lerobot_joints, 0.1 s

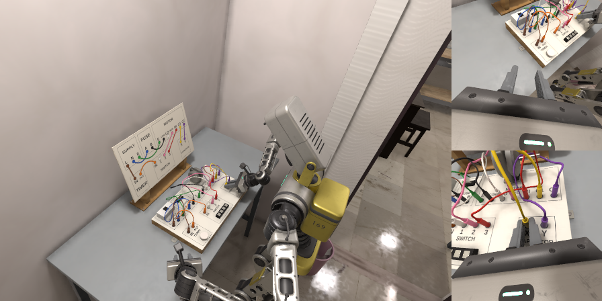R joints 75 43 -123 133 -4 -76 107, 395 -119 894, 78 16 -61, 20 -98 0, 11. L joints 91 119 -101 117 130 -56 -69, 308 398 1018, 48 -58 -66, -77 -64 0, 36. Torso joints 453. Base. Camera 16 828 1960, 31 -71 -63, -86 -49 12
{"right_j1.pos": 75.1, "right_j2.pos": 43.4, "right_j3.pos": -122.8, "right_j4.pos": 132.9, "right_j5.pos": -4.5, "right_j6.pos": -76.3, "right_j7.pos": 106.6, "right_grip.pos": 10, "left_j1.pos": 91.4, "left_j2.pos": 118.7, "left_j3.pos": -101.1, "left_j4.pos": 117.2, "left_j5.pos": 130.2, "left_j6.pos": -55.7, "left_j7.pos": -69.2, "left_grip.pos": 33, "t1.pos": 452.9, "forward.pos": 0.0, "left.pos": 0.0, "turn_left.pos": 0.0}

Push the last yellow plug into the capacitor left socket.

{"right_j1.pos": 76.0, "right_j2.pos": 44.0, "right_j3.pos": -122.2, "right_j4.pos": 133.6, "right_j5.pos": -2.0, "right_j6.pos": -75.5, "right_j7.pos": 105.8, "right_grip.pos": 23, "left_j1.pos": 91.4, "left_j2.pos": 118.8, "left_j3.pos": -100.9, "left_j4.pos": 117.3, "left_j5.pos": 130.2, "left_j6.pos": -55.8, "left_j7.pos": -69.1, "left_grip.pos": 33, "t1.pos": 452.4, "forward.pos": 0.0, "left.pos": 0.0, "turn_left.pos": 0.0}
